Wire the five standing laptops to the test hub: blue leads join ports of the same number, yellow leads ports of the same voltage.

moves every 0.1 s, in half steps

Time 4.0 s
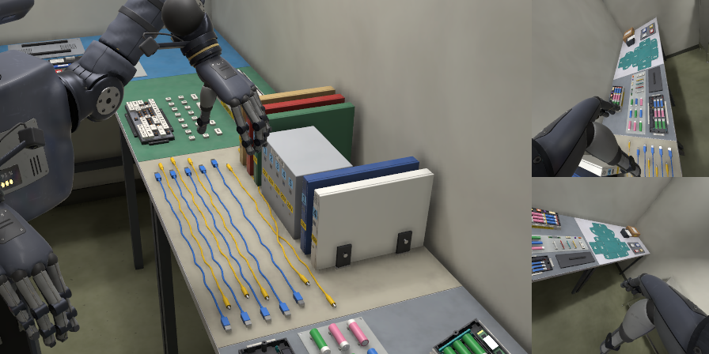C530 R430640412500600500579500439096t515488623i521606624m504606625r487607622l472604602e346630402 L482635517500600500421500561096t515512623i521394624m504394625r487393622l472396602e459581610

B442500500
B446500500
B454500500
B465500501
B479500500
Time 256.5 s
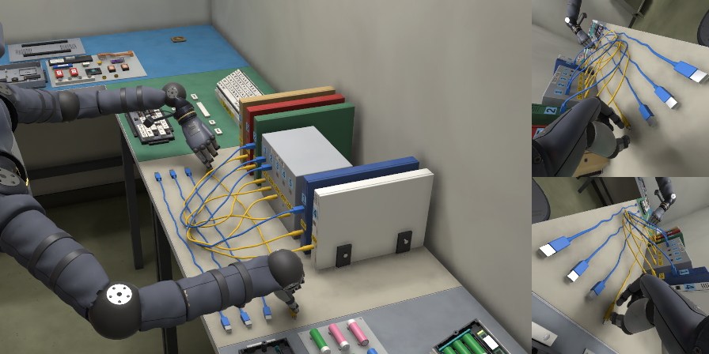C530 R517741529538591514464500593006t519532625i516561625m506544574r490540566l479539559e442690464 L460741681538591514465500594005t515468624i515438626m506457574r490460566l479461559e359700688

Li500501500
R499498498t499500500
Rt495501500 Li500499500
Rt494501500
hold
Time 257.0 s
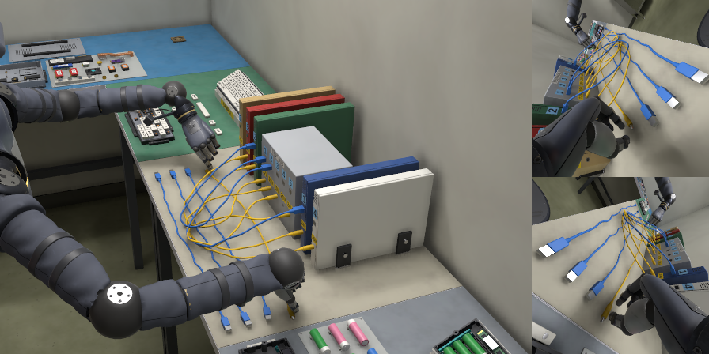C530 R518740529538591515464500593006t517532624i516561626m506544574r490540566l479539559e442689464 L461740681538591514465500594005t515468624i516439625m506457574r490460566l479461559e359700688

R500498500
R500492500e500492500 L500492500e502494499
R500478500e500478500 L500478500e501480497
R500464500e500464500 L500464500e500464500
R499452498e500458500 L499454498e501458502
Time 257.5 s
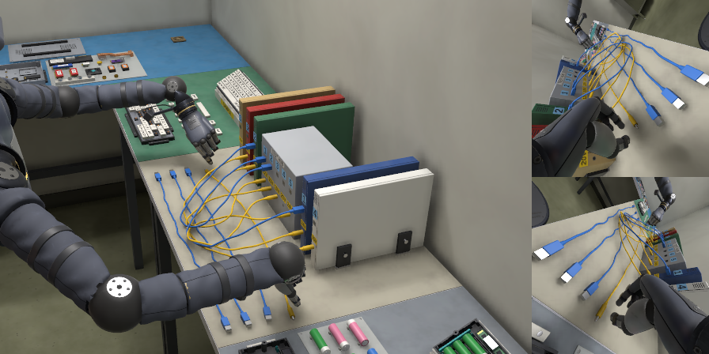C530 R518736529538591515464500593006t516532624i516561626m506544574r490540566l479539559e443685464 L461736681538591514465500594005t515468624i516439625m506457574r490460566l479461559e360696688

R499450498e499456498 L500450500e501458502
R500456500e500458500 L500456500e500460500
R500460500e500460500 L500458500e500460500
R500462500e500462500 L500460500e500460500
R498460501e500462500 L500460500e500460500
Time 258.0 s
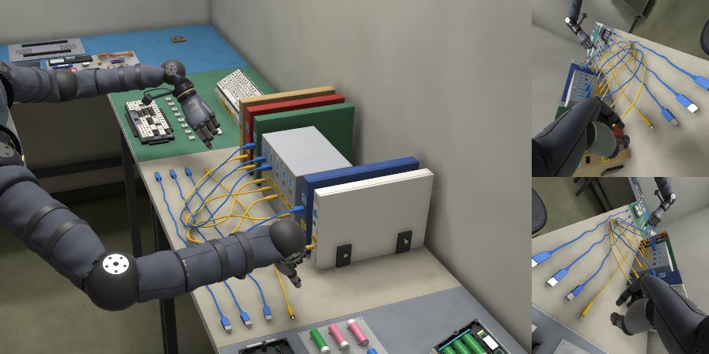C530 R518723529538591514464500593006t516532624i516561626m506544574r490540566l479539559e443673464 L461723681538591514465500594005t515468624i516439625m506457574r490460566l479461559e360684688

R498462501e500460500 L498462501e500460500
R500462500e500460500 L500462500e500460500
R502462499e500462500 L500464500e500462500
R500470500e501466502 L500472500e499466498
Re499478503 L500486500e499478498
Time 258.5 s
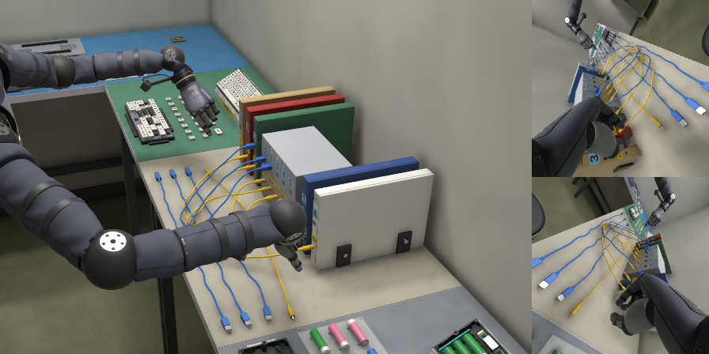C530 R518713529538591515464500593006t516532624i516561626m506544574r490540566l479539559e443663464 L461713681538591514465500594005t515468624i516439625m506457574r490460566l479461559e360674688

hold
R500500500
hold
hold
hold
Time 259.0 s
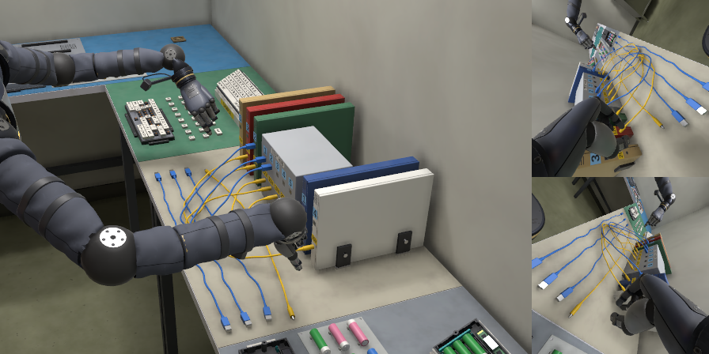C530 R518713529538591514464500593006t516532624i516561626m506544574r490540566l479539559e443662464 L461713681538591514465500594005t515468624i516439625m506457574r490460566l479461559e360673688

Le497484508
Le496466515
Le496458518
Le497456517
Le498460514
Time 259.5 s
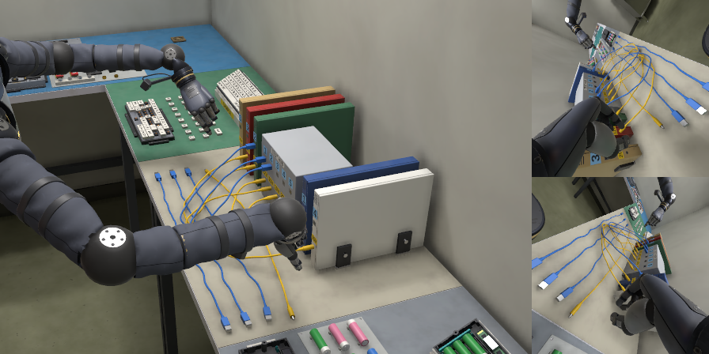C530 R518713529538591514464500593006t516532624i516561626m506544574r490540566l479539559e443662464 L461713681538591514465500594005t515468624i516439625m506457574r490460566l479461559e359664691

Le501462511
Le503460510
Le504460509
Le504462507
Le507460505
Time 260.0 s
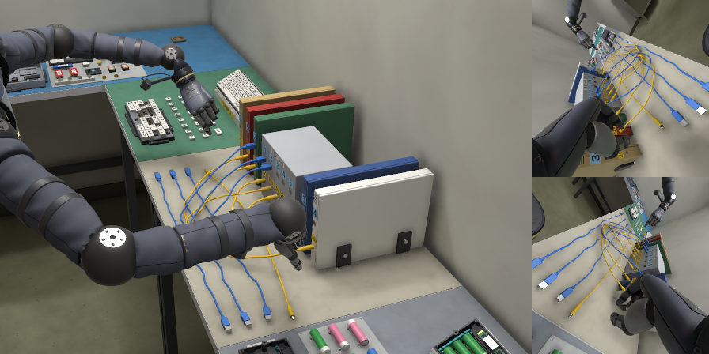C530 R518713529538591514464500593006t516532624i516561626m506544574r490540566l479539559e443662464 L461713681538591514465500594005t515468624i516439625m506457574r490460566l479461559e360654694

Le506464504
Le508464503
Le512464501
Le509466500
Le511468499
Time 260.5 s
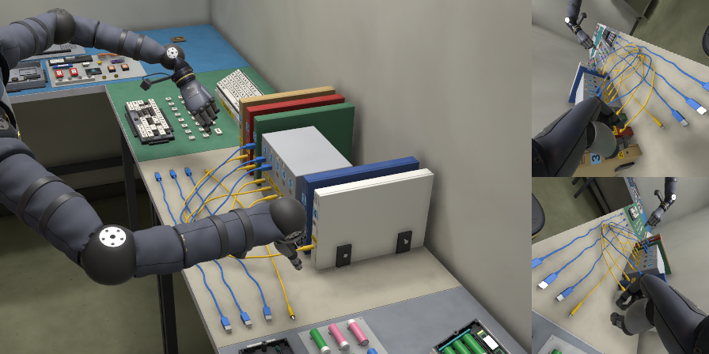C530 R518713529538591515464500593006t516532624i516561626m506544574r490540566l479539559e443662464 L461713681538591514465500594005t515468624i516439625m506457574r490460566l479461559e362644695

L499500498e513466498
Re500496500 Le513462496
Le513464494
Le514464493
Le516466492
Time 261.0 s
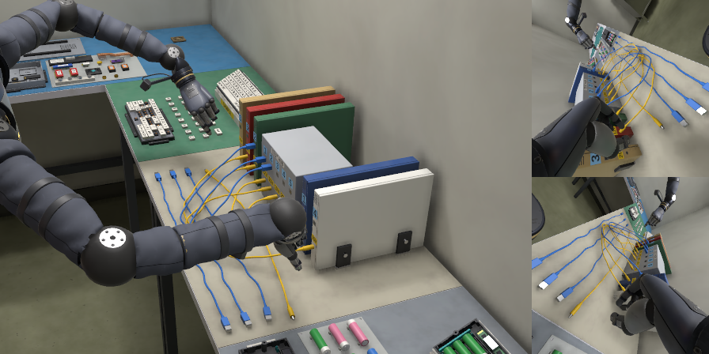C530 R518713529538591514464500593006t516532624i516561626m506544574r490540566l479539559e443662464 L461713681538591514465500594005t515468624i516439625m506457574r490460566l479461559e366634693

R500500500 Le520466490
hold
Re504478496
Re506466495 Le504494496
Re506466495
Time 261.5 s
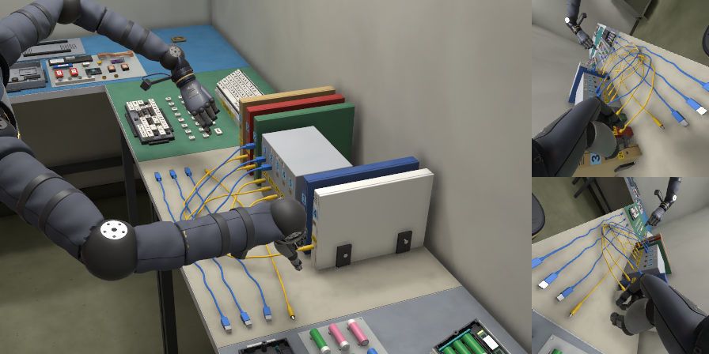C530 R518713529538591514464500593006t516532624i516561626m506544574r490540566l479539559e443658463 L461713681538591514465500594005t515468624i516439625m506457574r490460566l479461559e369629692

Re508468498
Re509466500
Re510466502
Re504468500
Re505470502
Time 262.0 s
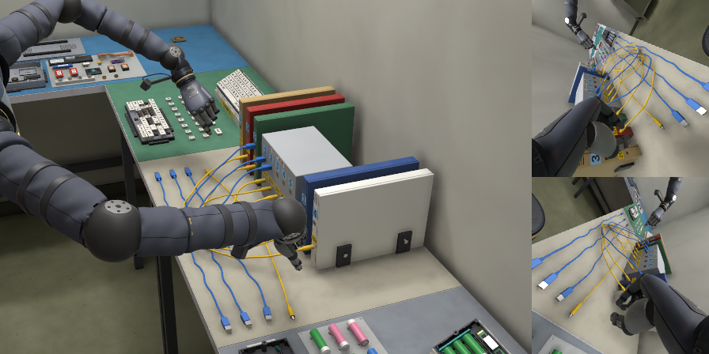C530 R518713529538591514465500594006t516532624i516561626m506544574r490540566l479539559e445649463 L461713681538591514465500594005t515468624i516439625m506457574r490460566l479461559e369629692

Re510468506
Re508466507
Re505468506
Re509470509
Re509472509
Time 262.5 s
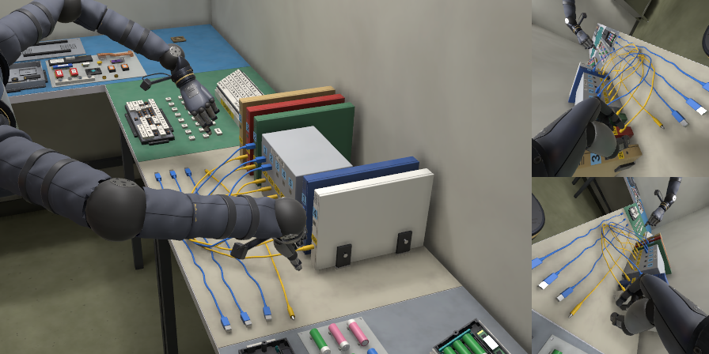C530 R518713529538591514465500594006t516532624i516561626m506544574r490540566l479539559e447640465 L461713681538591514465500594005t515468624i516439625m506457574r490460566l479461559e369629692

Re508472512 Le502498499
Rt500498500i500502500e506470513 Lt500503500i500497500
R498502501499504498500i499503500 L500502500502496499500
R498502501501508497500 L499502498503492496500
R496506500501516493500 L498504496504484494500i499499500
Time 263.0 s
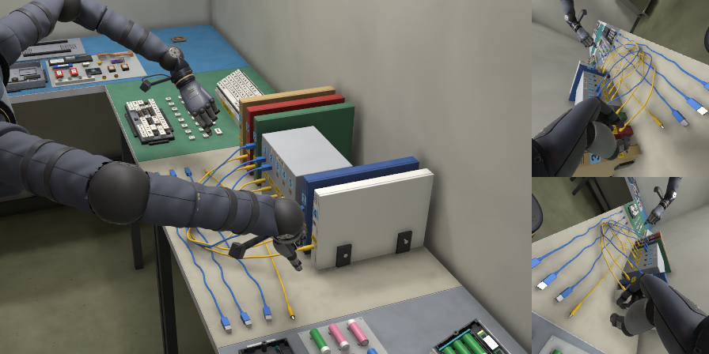C530 R518713529539591513467500595008t515530624i515563626m506544574r490540566l479539559e448635466 L461713681539591516462500593009t515470624i516436625m506457574r490460566l479461559e369628692

R496510500501522488500i500501500 L498508492506476490500
R496510500502528486500 L497512490507472487500
R496512500504530485500 L500512491509470487500
R496510502503524487500 L500510496508474489500
R498508501502516490500 L500506496505482493500
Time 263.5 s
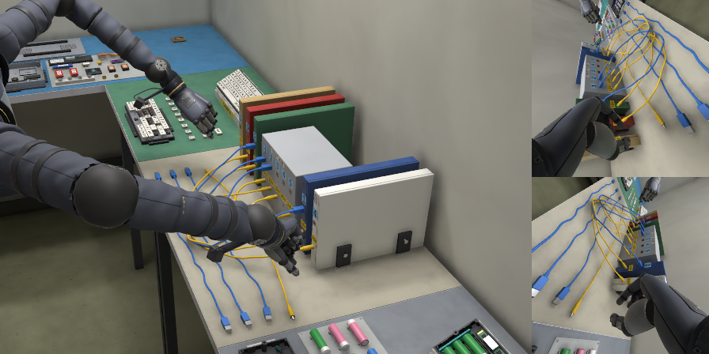C530 R517716529552585504491501600009t515530624i515564626m506544574r490540566l479539559e444632461 L461716679542585532441499580009t515470624i515436625m506457574r490460566l479461559e367624692

R498504501503512492500 L502504495503488492500
R498504501501512493500 L505500493502490490500
R498504501501512493500 L501504497504488494500e496504502
R497504504502512495500 L497508499505486497500
R496506502502514495500 L495510498505484497500e492520506
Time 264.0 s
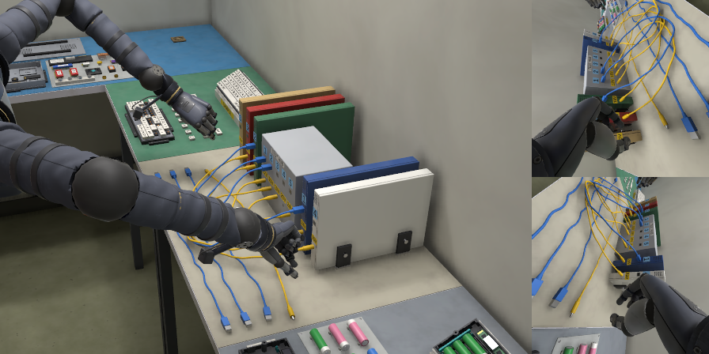C530 R517717529558582499503500600009t515530624i515564626m506544574r490540566l479539559e444629462 L461717679542581540431500573009t515470624i515436625m506457574r490460566l479461559e367624692

R499504503503514492500 L498508496504486494500
R500502504504512491500e499504498 L498508496504486494500
R498506501500514491500e495518489 L500506496504484494500
R496514497499522489500 L503508492506478490500e488544508
R496516497500530487500e500516496 L503510492509472487500e490564507
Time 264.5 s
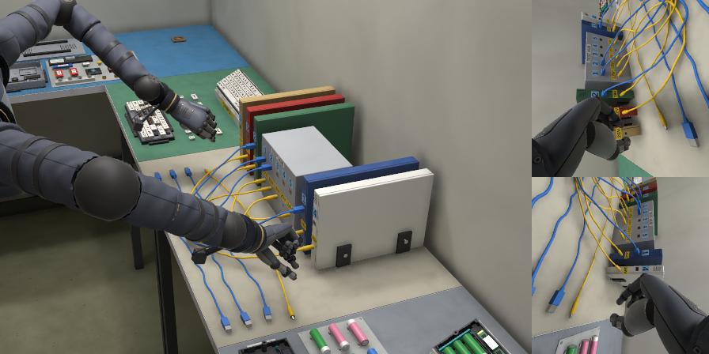C530 R517719529564577490518497598009t515530624i515564626m506544574r490540566l479539559e445631462 L461719678540577550420502560009t515470624i515436625m506457574r490460566l479461559e364633694

R498512501500532487500e505530502 L501514493508468489500e504556503
R499510507499532489500e506536504 L504512494507466492500e523538493
R499514503496534493500e512530514 L504514491509466496500
R502510504495534494500e520524526 L506510490508464498500
R502512504495534494500e520526530 L506510490507464501500e530510489
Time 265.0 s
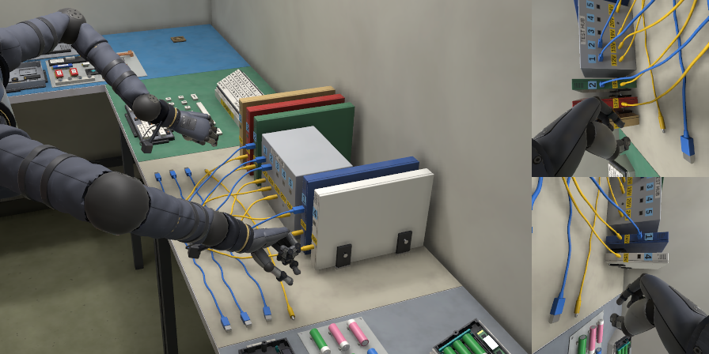C530 R517722529564570468548496588009t515530624i515564626m506544574r490540566l479539559e448639465 L461722676525570566405504532009t515470624i515436625m506457574r490460566l479461559e371644691

R500512504494536496500e519528533 L505512493508464503500e555516472
R500512504494536496500e518536536 L505514493510462502500
R502512504494534496500e518538540 L507512492510464502500
R503514501494534496500 L507510492507464501500
R501514502491534496500 L504512491507464501500
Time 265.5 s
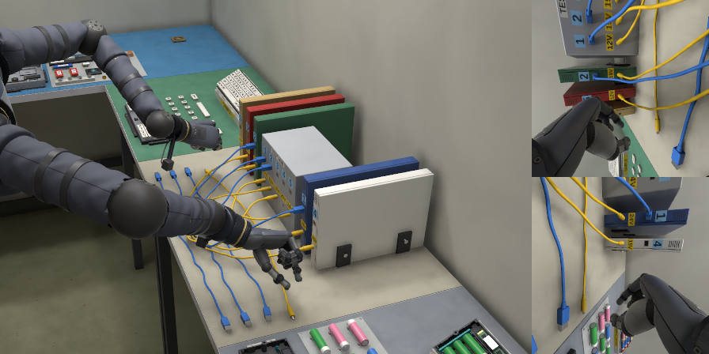C530 R516726529551566445574499567009t515530624i515564626m506544574r490540566l479539559e453647475 L462725674499565576400501498009t515470624i515436625m506457574r490460566l479461559e387649682

R502510504493536495500 L505510493508464503500
R502510504494536496500 L506512495508464503500
R504514503494534496500 L506516495505464502500
R504518503494534496500 L506518495505466502500
R503522501496532500500e512526559 L505522497504468503500
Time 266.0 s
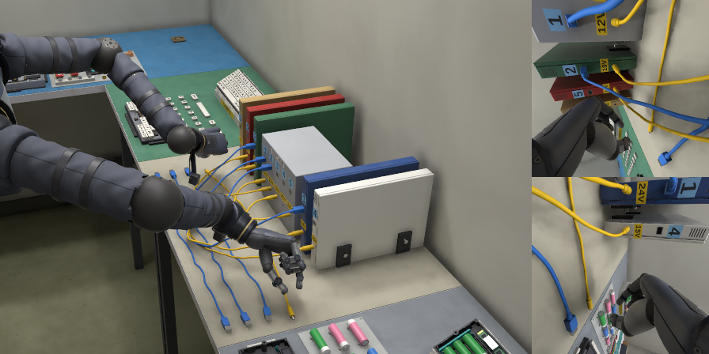C530 R516729529532561427592499539009t515530624i515564626m506544574r490540566l479539559e457655490 L462729673472561575407500465009t515470624i515436625m506457574r490460566l479461559e398657670

R503526501498528501500e508524552 L504526500501470502500
R501522502500520500500 L503524501500478500500
R501516502500512500500 L501516502499486498500
R500506500500506500500
hold
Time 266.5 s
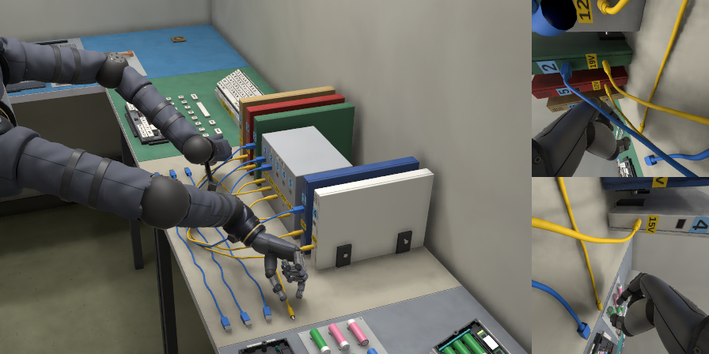C530 R516735529518560422597500523009t515530624i515564626m506544574r490540566l479539559e458659499 L463734673459561568415500448009t515470624i515436625m506457574r490460566l479461559e402663663

hold
R500500500 L500500500
R500502500 L502502499
R502508499 L500508500501502502500
R504516498 L500516500
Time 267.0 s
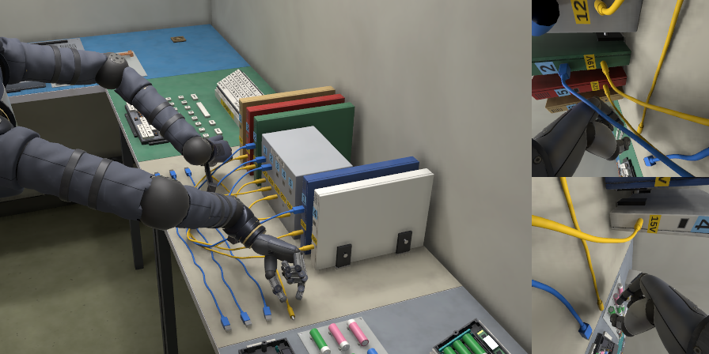C530 R516736529518560422597500523009t515530624i515564626m506544574r490540566l479539559e457660499 L463736673459560569414500449009t515470624i515436625m506457574r490460566l479461559e402663663

R503524496500502500500 L501526502502504499500
R503532496 L501532502502506499500
R502532499 L498532501
R502524499 L498526501
R500518500 L500520500e503504492
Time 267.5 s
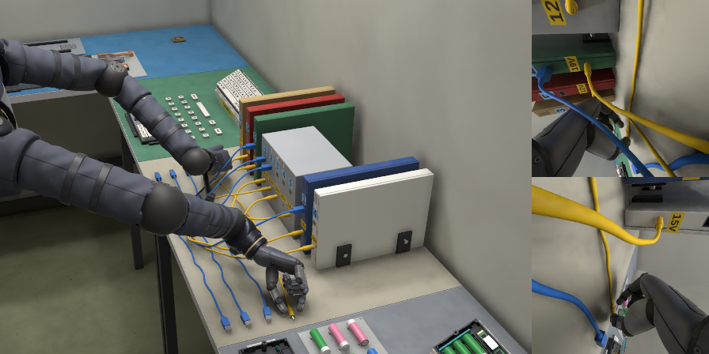C530 R517743528517560422598500522009t515530624i515564626m506544574r490540566l479539559e456664502 L463743673461560570413500451009t515470624i515436625m506457574r490460566l479461559e402668660

R500512500 L500514500
Li500500501
hold
hold
hold
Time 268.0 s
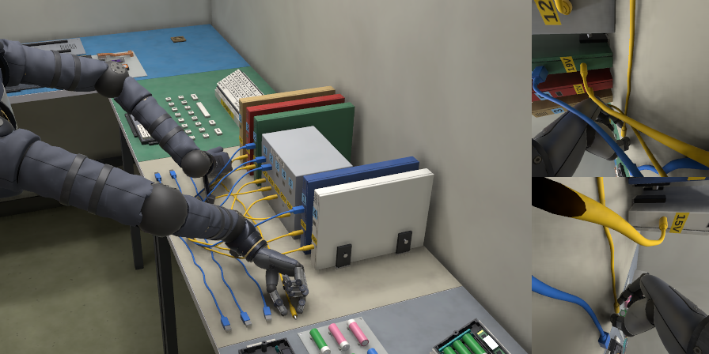C530 R517744528518560422598500522009t515530624i515564626m506544574r490540566l479539559e456665502 L463744673461560570413501451009t515470624i515436626m506457574r490460566l479461559e402668660

hold
Lt500500501
R500502500t500505500i501494500 Lt500496500i501508499
R500504500 L500504500
R500508500i501493500 L500508500t500495500
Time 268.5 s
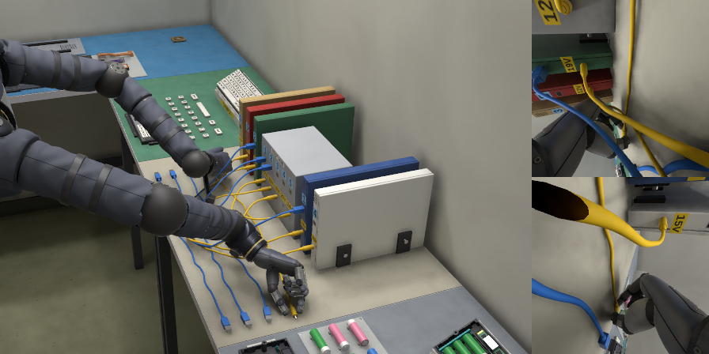C530 R517744528518560422598500522004t515534624i515562626m506544574r490540566l479539559e456665502 L463744673461560570413501451004t515467624i516440626m506457574r490460566l479461559e402668659

Rt500504500i501491499 Lt500496500i500500499
R499508498501500502500t500504500i501491499 Lt500496500
Rt500504500i501489498 Lt500495500
Lt501495500
Rt501504499i502489497 Lt501495500i500499500
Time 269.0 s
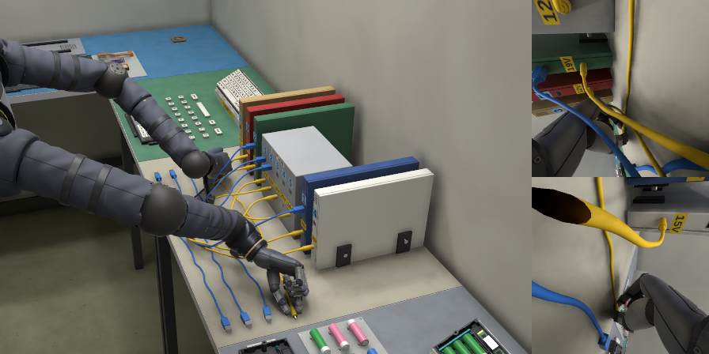C530 R517744528518560422598499522000t515537625i515559627m506544574r490540566l479539559e456666502 L463744673461559571413501451000t514463625i515439625m506456574r490460566l479461559e402668659

Rt501508497i502485495m500500497r500500497l500500498 Lt501497499i500503500r500499499
Rt501510496i503484494l501500497 Lt501492497i501508498m500500498r500499498l500499499
Rt501511496i503483494m500500497r500500497 Lt502489496i502512497m500500497r500500497l501500497
R496506497i503483495m500500497r500500497l501501498 L500506500m500500497r500500497
R496498497m500500497r500500497l501500498 L500498500m500500497r500500497l501500497
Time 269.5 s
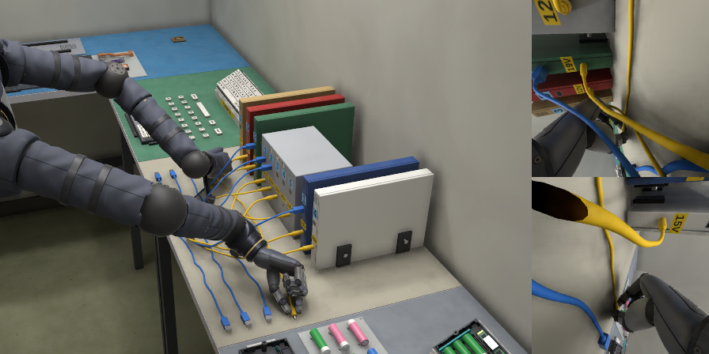C530 R517744528518560422597499522000t515538624i516558627m506544570r490540562l479540556e456666502 L463744673461559571413501451000t514460624i515440626m506456571r491460563l479461557e402668659

R496488497t501509497m500500497l500500498e504484494 L496486497m500500497r500500497
R488470495m500500497r500500497l500500498 L488470495498502501500m500500497r499500497l500500498
R473460491500498500500t501508498i501489496m500500497l500500498 L475460490t501493498i501507498m500500497r499500497l500500498
R446464482501494497500t501506499i501492498r500501498l500501498 L446464482501504497500t501494498i501506498m500500497
R422474474502492495500r500502499l500501499 L420474471504508494500t501496499i501505499r500499499l500499499
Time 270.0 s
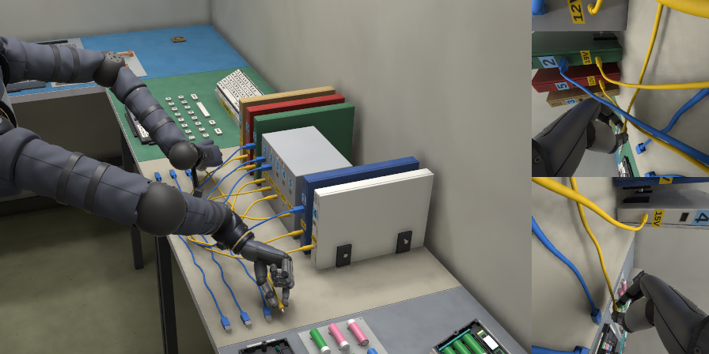C530 R509736525521560423597499525000t515536625i516556627m506544566r490540558l479540553e457660494 L454737670464560572411502454000t514461624i516440626m506456567r490460559l479461554e399663666

R405488467504490489500t501510497i501491497e487488439 L403486463504510491500t501494498i501506498r500498499e467492541
R396496463504490485500t501511497i501490497m500501500e484496445 L396496458505510488500t501493498i501507498e470498533
R394500462504492485500t502512496i502490496m500501499r499501499e480510452 L394500459507510487500t501492497i501508497m500500499l500499499
R397504464504492485500t502512496i502488496m500501498l500500499e479516459 L398504462509510487500t501491497i501509497m500499498r500499498
R419514471505494484500t501513496i502487496r499501498l500501499e483524475 L418514465508508485500t501490497i501510497l500499498e497518495
